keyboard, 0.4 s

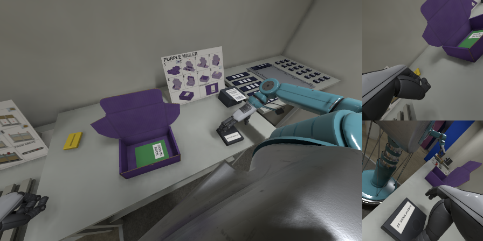R 265 485 361, -3 100 -1, -94 -3 -35, 96, tips 16 -26 115, 21 119 116, 4 119 117. L -409 431 30, -3 99 14, 25 14 -96, 0, tips 34 -64 102, 21 -42 64, 5 -40 64. Base. Head -39 50. Camera 559, 0 77 64, 100 0 0

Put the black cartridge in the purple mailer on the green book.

R> f13 s1
